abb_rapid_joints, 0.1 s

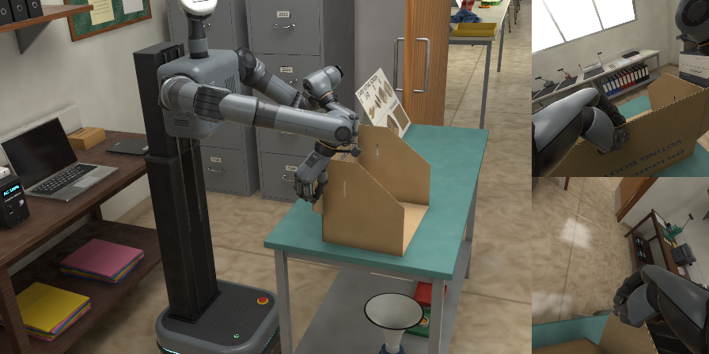R joints 87 59 -96 72 -79 101 -32, 544 -254 200, -4 25 -97, -57 -80 -18, 0, tips 17 41 121, 24 54 122, 6 55 123, -13 56 121. L joints 33 33 -21 116 -147 80 -130, 547 14 268, 12 -36 -93, -99 2 -14, 0, tips 18 -33 122, 23 -46 123, 6 -46 123, -13 -48 121. Torso joints 686. Base. Camera 1084 -1610 937, -41 81 -41, 90 43 -7
T_ROB_R: MoveAbsJ [87.0,59.4,-96.4,72.3,-78.8,101.0,-31.6], vmax, fine, tool0;
T_ROB_R: g_MoveTo 0.0;
T_ROB_R: Set_thumb [17.1,40.5,121.2];
T_ROB_R: Set_index [24.2,54.3,122.3];
T_ROB_R: Set_middle [5.6,54.8,122.6];
T_ROB_R: Set_ring [-13.3,55.7,121.2];
T_ROB_L: MoveAbsJ [33.1,33.1,-21.1,115.9,-146.7,80.3,-130.2], vmax, fine, tool0;
T_ROB_L: g_MoveTo 0.0;
T_ROB_L: Set_thumb [17.7,-33.0,121.8];
T_ROB_L: Set_index [23.4,-46.0,123.1];
T_ROB_L: Set_middle [5.6,-45.9,123.3];
T_ROB_L: Set_ring [-12.6,-47.9,121.4];
Set_torso [685.7];
Set_base [0.0,0.0,0.0];

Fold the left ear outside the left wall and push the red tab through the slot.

T_ROB_R: MoveAbsJ [86.6,61.4,-98.1,70.5,-74.9,100.8,-27.2], vmax, fine, tool0;
T_ROB_R: Set_thumb [19.1,41.5,121.2];
T_ROB_R: Set_index [24.2,55.3,123.3];
T_ROB_R: Set_middle [5.6,56.8,123.6];
T_ROB_R: Set_ring [-13.3,53.7,121.2];
T_ROB_L: MoveAbsJ [32.4,33.0,-21.8,114.8,-147.4,79.3,-130.6], vmax, fine, tool0;
T_ROB_L: Set_thumb [21.2,-63.2,108.1];
T_ROB_L: Set_index [21.6,-27.8,112.9];
T_ROB_L: Set_middle [5.6,-37.4,118.5];
T_ROB_L: Set_ring [-12.9,-48.2,121.4];
Set_base [0.1,0.0,0.0];
